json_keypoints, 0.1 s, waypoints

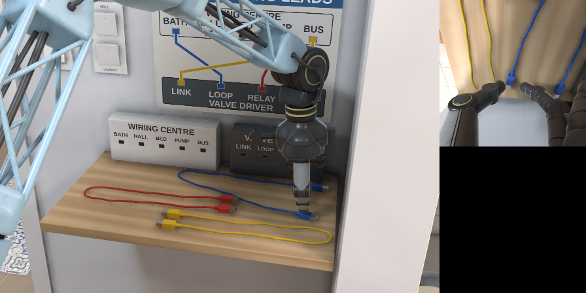R 713 -342 52, 1 -10 -99, 100 6 1, 26, tips 0 -26 176, 30 122 159, 0 24 178, -30 124 157. Camera -243 -392 626, 87 21 -44, 24 -97 1
{"arm": {"points": [711.7, -330.0, 171.1, 690.3, -343.7, 51.6, 736.2, -341.0, 51.9], "thumb": [0.0, -25.8, 176.1], "index": [30.3, 122.4, 159.1], "middle": [0.0, 23.5, 177.8], "ring": [-30.3, 124.4, 157.1]}}

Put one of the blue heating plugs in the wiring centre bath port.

{"arm": {"points": [711.7, -332.1, 147.2, 689.6, -344.9, 27.6, 735.9, -344.2, 28.0], "thumb": [0.0, -26.4, 175.9], "index": [30.3, 125.7, 155.8], "middle": [0.0, 23.8, 177.9], "ring": [-30.3, 126.0, 156.5]}}
